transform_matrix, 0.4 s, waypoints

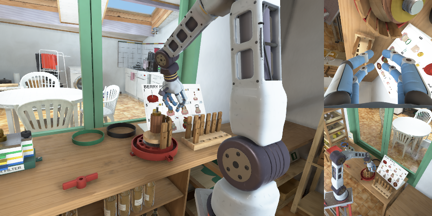R 448 -437 206, -24 -35 -90, 83 -56 0, 18, tips 19 -17 147, 18 17 147, -18 17 147, -18 -17 146. Camera 498 414 437, 2 -96 -28, -100 -4 7
matrix: 0.508 0.828 -0.239 0.448 0.749 -0.561 -0.353 -0.437 -0.426 0.001 -0.905 0.206; gripper: 0.018; thumb: 0.019 -0.017 0.147; index: 0.018 0.017 0.147; middle: -0.018 0.017 0.147; ring: -0.018 -0.017 0.146

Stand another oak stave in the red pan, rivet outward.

matrix: 0.879 0.239 -0.413 0.419 0.216 -0.971 -0.103 -0.434 -0.426 0.002 -0.905 0.213; middle: -0.018 0.017 0.146
